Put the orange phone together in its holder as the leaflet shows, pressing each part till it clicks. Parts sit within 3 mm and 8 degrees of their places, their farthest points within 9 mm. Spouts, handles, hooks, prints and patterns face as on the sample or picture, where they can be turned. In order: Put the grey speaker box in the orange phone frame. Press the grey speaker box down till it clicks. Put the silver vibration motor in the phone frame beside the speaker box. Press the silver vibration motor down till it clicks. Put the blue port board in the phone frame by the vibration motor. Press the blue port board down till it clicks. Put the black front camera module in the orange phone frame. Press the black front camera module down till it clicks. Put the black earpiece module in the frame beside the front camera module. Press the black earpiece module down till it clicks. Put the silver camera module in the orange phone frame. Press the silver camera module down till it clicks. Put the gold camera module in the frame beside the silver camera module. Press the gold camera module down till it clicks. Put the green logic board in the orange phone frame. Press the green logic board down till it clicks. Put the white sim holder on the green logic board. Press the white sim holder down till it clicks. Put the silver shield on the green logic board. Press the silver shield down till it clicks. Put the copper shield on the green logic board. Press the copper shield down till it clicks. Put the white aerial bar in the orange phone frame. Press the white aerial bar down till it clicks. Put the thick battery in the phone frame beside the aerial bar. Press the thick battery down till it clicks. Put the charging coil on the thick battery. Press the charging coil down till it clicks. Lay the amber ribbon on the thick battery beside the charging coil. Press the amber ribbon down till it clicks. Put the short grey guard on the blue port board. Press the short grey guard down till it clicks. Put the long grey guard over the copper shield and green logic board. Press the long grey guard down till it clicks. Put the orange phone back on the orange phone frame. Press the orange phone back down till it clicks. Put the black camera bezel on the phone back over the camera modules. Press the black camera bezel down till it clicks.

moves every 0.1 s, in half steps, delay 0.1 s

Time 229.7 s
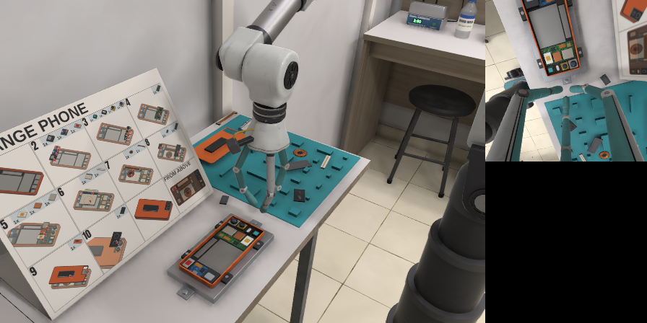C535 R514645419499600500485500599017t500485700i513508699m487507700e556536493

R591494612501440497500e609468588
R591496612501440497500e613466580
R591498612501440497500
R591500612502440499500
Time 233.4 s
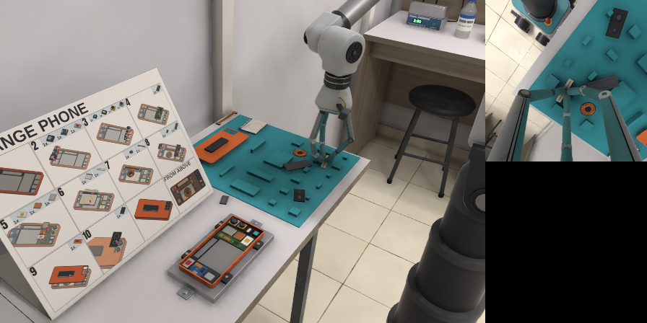C535 R558654475500600500410500544003t500491699i506505698m495505698e616534522

hold
hold
hold
R501494497
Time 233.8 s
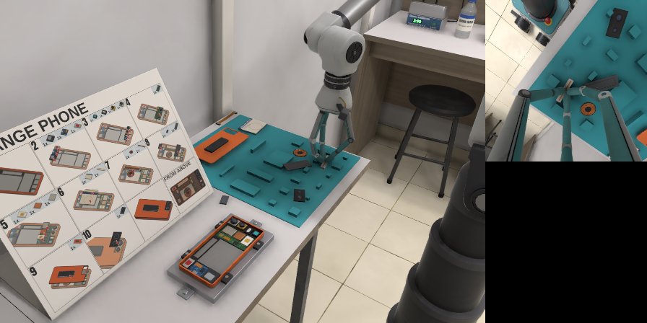C535 R558654475500600500410500544003t500492699i505505698m495505698e616534522

R501488497
R501480497
R501472497
R501466497
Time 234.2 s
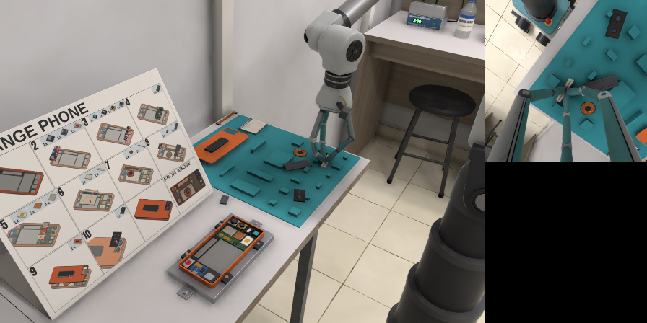C535 R558653475500600500410500544002t500491699i505505698m495505698e617533522

R501464497
R501472497
hold
hold
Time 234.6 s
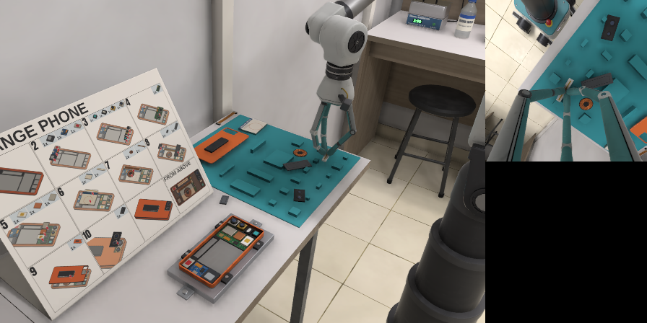C535 R558648475500600500410500544002t500491699i505505698m495505698e618531523

hold
hold
R488492482
R471488464
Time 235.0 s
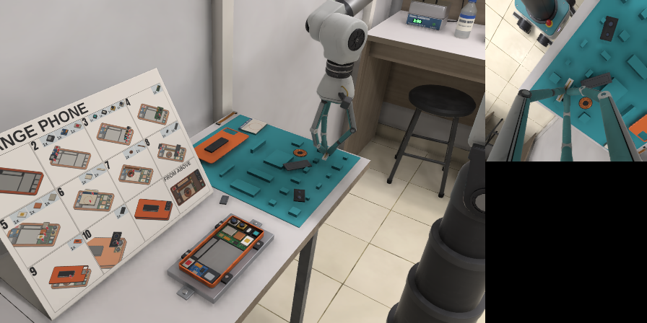C535 R558647475500600500410500544002t500491699i505505698m495505698e619531523

R445484438500502500500e420500489
R426484417500504500500e390500481
R415486403499506498500
R412488396499506498500
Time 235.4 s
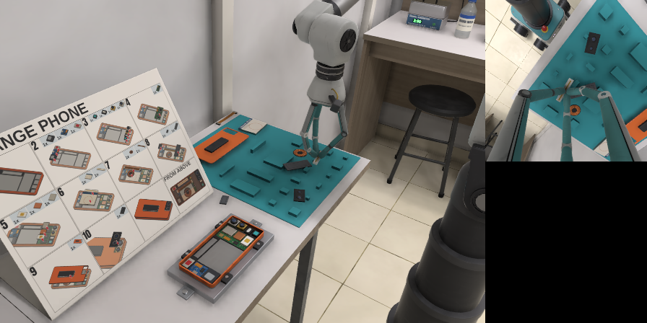C535 R551645468500600500411500545002t500491699i505505698m495505698e607531521

R411490394499508498500
R412492396499508498500
R409494395499508498500
R409496395500506500500
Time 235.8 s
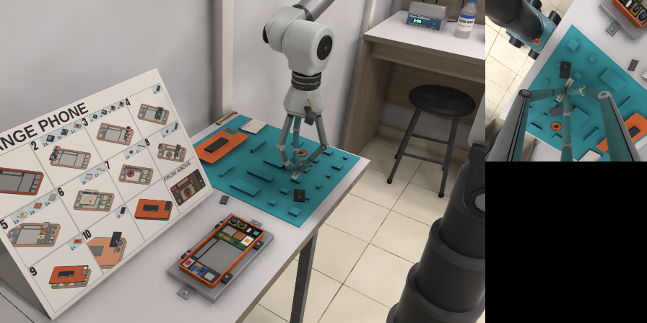C535 R535644449502600499413502549002t500491699i505505698m495505698e585533514

R411498394500506500500e394520430
R412496396500506500500e400518425
R412498396499508498500e403516419
R410498397497508499500
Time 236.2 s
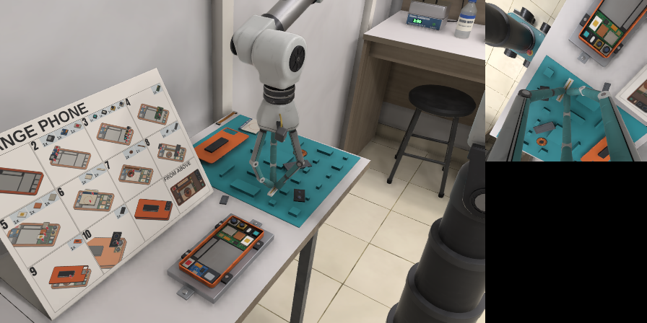C535 R522644435503600499414503551002t500491699i505505698m495505698e566536502

R410500397497508499500
R410500397498506501500
R411502394500506500500
R412504396500506500500
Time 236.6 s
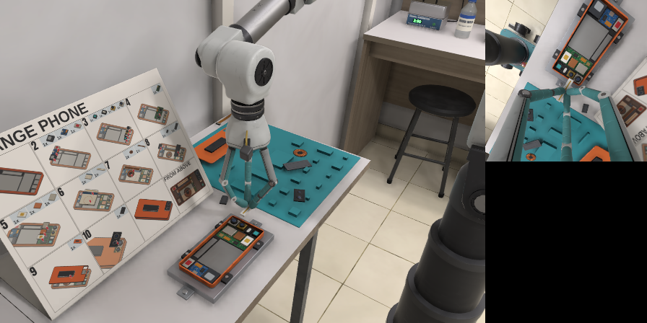C535 R505644416504600498417504555002t500491699i505505698m495505698e552540488

R414506399500506500500
R421506409500506500500
R438508426
R456506446498504501500
